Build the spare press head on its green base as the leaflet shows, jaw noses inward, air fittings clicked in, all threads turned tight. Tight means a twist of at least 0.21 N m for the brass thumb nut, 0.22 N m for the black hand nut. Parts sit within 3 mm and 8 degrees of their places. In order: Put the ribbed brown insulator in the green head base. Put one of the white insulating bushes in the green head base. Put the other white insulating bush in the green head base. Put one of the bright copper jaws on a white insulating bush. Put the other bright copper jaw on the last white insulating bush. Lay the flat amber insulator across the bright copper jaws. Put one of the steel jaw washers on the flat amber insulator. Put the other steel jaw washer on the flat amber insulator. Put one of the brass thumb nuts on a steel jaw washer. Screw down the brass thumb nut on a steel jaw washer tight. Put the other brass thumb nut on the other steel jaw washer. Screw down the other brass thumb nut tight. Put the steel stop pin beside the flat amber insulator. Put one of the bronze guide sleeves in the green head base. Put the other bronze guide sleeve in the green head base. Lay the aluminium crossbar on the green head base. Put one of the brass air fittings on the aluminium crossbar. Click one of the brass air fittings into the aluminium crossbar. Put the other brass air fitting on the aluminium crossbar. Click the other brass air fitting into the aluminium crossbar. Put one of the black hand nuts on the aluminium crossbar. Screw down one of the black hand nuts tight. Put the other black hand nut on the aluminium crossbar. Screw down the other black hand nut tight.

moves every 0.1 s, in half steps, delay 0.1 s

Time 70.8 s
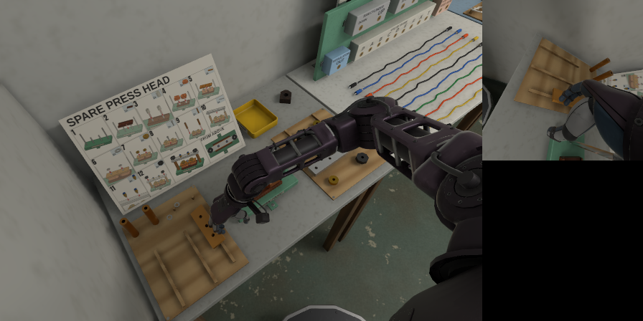C554 R481670321524597507406525475050t512508604i520570605m505570605r492534556l483533550e557610347

R412516513504450493500
R433516509505462494500
R456514505504474498500
R480510502503486500500
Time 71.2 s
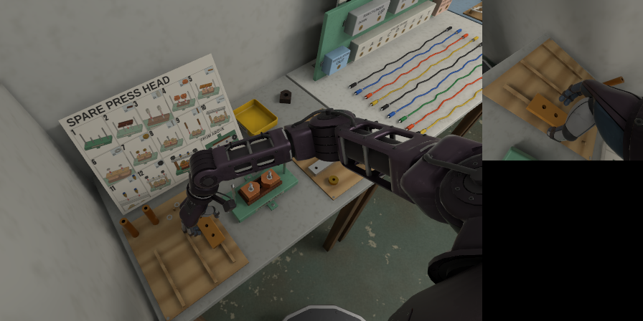C554 R465674324525595516420530448050t512508604i520570605m505570605r492534556l483533550e537613341

hold
hold
R501498498
hold
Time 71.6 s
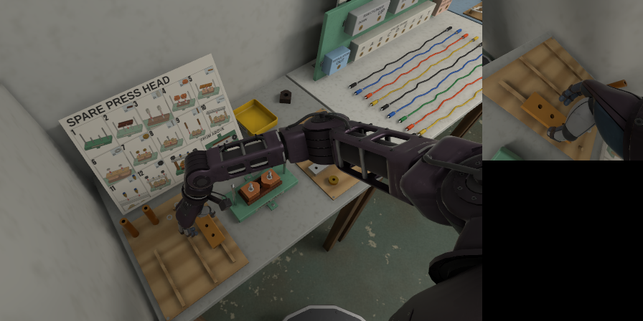C554 R464675324524595518422530445050t512508604i520570605m505570605r492534556l483533550e534613340

hold
R501500498
R501504498
R501508498
R501512498
R503512500
